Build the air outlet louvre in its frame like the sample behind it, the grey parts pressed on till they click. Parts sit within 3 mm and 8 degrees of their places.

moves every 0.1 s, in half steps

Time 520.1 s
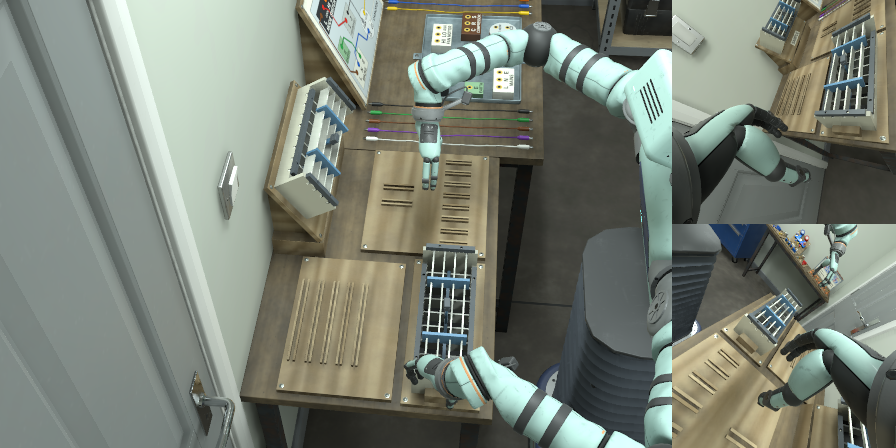C550 R531838566500600500486500401060t512503604i518575605m504575605e593806628 L523834438500600500567500426059t513497604i518425606m503425606e599797380

hold
hold
hold
hold
hold
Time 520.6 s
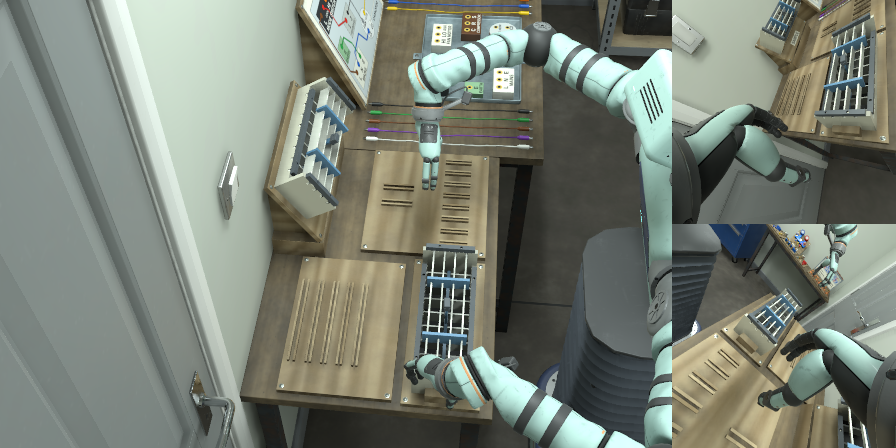C550 R531838567500600500486500401060t512503604i518575605m504575605e593806628 L523834438500600500567500426059t513497604i518425606m503425606e599797380

hold
hold
hold
hold
hold
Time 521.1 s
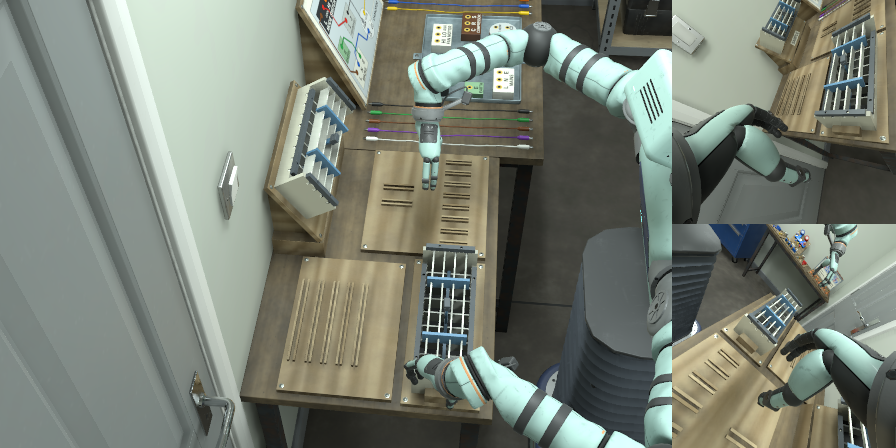C550 R531838567500600500486500401060t512503604i518575605m504575605e593806628 L523834438500600500567500426059t513497604i518425606m503425606e599797380

hold
hold
hold
hold
hold
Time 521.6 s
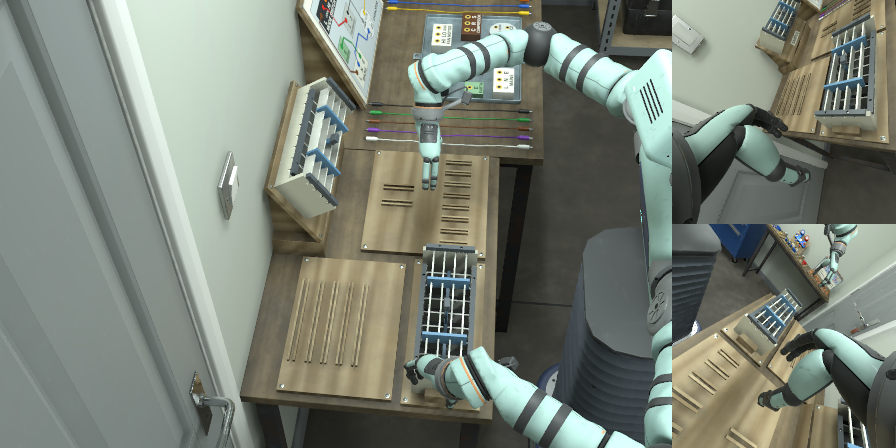C550 R531838567500600500486500401060t512503604i518575605m504575605e593806628 L523834438500600500567500426059t513497604i518425606m503425606e599797380

done
